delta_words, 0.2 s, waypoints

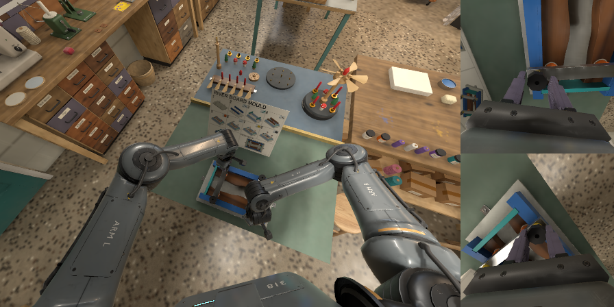R 101 780 18, 0 100 0, -77 0 -63, 34. L -21 783 265, 0 100 0, -56 0 -83, 45. Base. Head -12 67. Camera 1706, 0 92 39, 100 0 0

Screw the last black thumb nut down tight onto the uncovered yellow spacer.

R right 1 down 2 away 1 open 12 L right 0 tipaway 0 B500500500
